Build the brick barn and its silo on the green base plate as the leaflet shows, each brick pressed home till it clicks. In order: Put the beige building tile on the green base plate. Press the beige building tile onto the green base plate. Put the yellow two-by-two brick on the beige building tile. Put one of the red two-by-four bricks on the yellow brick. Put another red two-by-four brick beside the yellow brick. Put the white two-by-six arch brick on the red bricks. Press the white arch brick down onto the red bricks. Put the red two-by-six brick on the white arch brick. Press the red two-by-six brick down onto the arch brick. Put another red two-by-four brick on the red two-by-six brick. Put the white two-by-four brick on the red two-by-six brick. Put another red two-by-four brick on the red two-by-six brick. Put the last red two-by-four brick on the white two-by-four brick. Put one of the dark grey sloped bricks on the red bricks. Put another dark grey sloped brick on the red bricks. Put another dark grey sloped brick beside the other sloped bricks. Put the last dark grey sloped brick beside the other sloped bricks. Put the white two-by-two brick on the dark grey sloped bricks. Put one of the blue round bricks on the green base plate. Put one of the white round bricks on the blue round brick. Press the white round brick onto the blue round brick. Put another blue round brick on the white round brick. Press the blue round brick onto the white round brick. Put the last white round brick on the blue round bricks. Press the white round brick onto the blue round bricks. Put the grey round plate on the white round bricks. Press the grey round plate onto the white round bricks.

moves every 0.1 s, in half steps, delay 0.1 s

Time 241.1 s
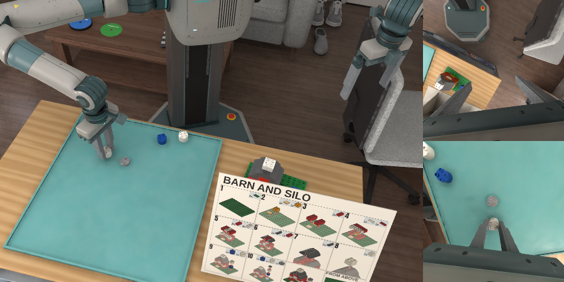C552 R436758437500600500448500415030e364673479 L625697454500600500592500540128e668648525

R591418482e561452416
R615432476501496502500e579446395
R627446474500496500500e597442390
R632458476500496500500
R634466475499496498500
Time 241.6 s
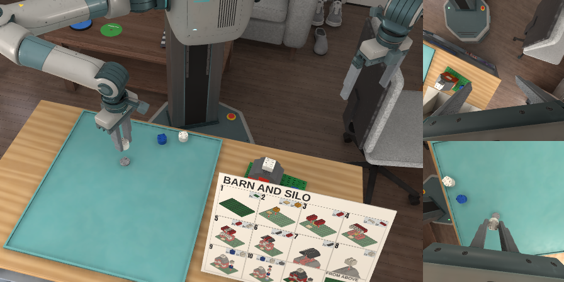C552 R454743433499600500449500414030e376664463 L625697454500600500592500540128e668648525

R636470474499494498500
R638472473
R639474474499494498500e629470418
R638474473e632470428
R636474474499496498500
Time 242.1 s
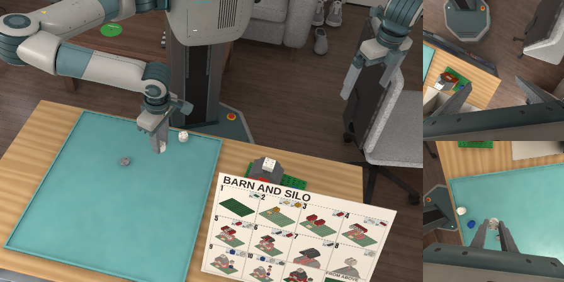C552 R483737428499600500452500412030e401656444 L625697454500600500592500540128e668648525

R636474474499496498500
R636474474499494498500
R638474473
R638474473499494498500e639486467
R636476474
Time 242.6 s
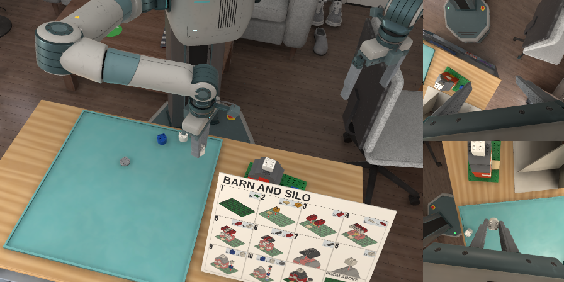C552 R509732422499600500455500411030e428651433 L625697454500600500592500540128e668648525

R635474472499496498500
R635474472499496498500
R635474472499494498500
R633476473
R635480472497494499500
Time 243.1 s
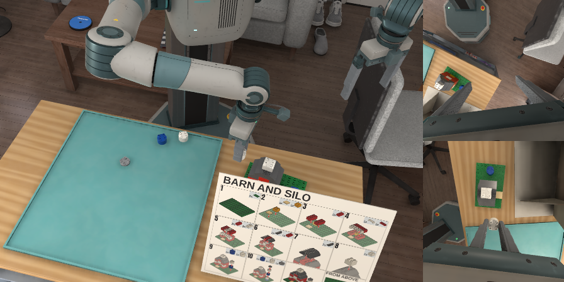C552 R540727416499600501458501409030e457649429 L625697454500600500592500540128e668648525

R635490472
R632510474497496499500
R625534475496496497500
R608564477496496497500
R589590479496496497500
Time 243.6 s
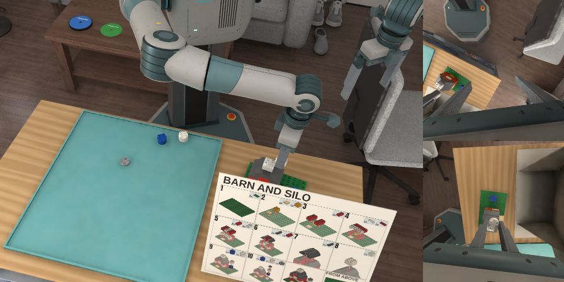C552 R569726410499600501461501408030e487654433 L625697454500600500592500540128e668648525

R560608485
R537612489
R516600496
R505580497
R500554500
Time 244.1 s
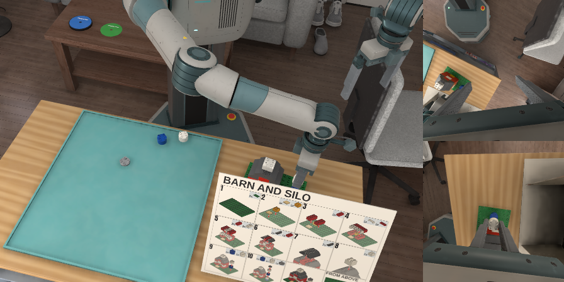C552 R582747408500600500463500407030e503668437 L625697454500600500592500540128e668648525

R498532501
R496516502
hold
hold
hold
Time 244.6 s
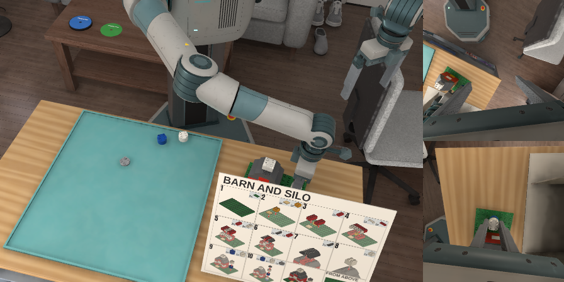C552 R583755407500600500463500407030e503673437 L625697454500600500592500540128e668648525

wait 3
R495498503
hold
hold
R496496502
hold
hold
R498502501
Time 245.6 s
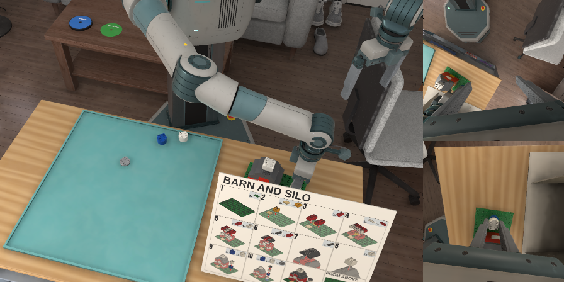C552 R582755407500600500463500407030e503673436 L625697454500600500592500540128e668648525

R498506501
R498510501
R498512501
R496510502
hold
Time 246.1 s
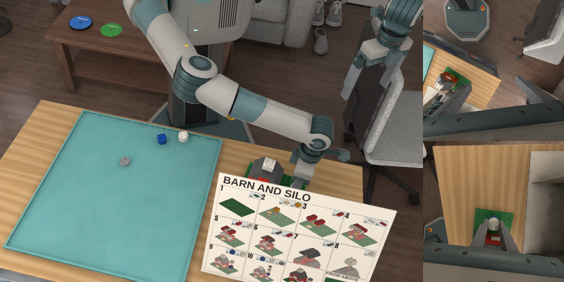C552 R582757407500600500463500407030e503674436 L625697454500600500592500540128e668648525

hold
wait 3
R496502502502500499510
hold
hold
R498498501500500500500
